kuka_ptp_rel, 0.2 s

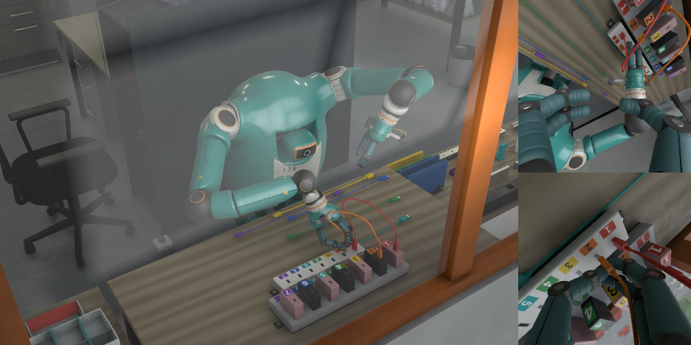R joints 66 55 -46 114 63 -77 10, 516 -113 70, 40 30 -86, 45 76 47, 0, tips 0 -3 140, 12 13 146, -12 0 141. L joints 115 44 -67 76 -52 92 16, 453 -10 294, -23 -38 -90, 69 -71 12, 36, tips 0 27 129, 12 -26 130, -12 -26 130. Torso joints 468. Base. Camera 1545 -1000 1233, -71 43 -55, 53 84 -4

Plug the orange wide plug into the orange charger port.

R: PTP_REL {A1 0.09, A2 -0.18, A3 -0.09, A4 -0.10, A5 -0.10, A6 -0.05, A7 0.07}
L: PTP_REL {A1 -0.03, A2 0.05, A3 0.00, A4 0.03, A5 0.01, A6 -0.01, A7 -0.03}
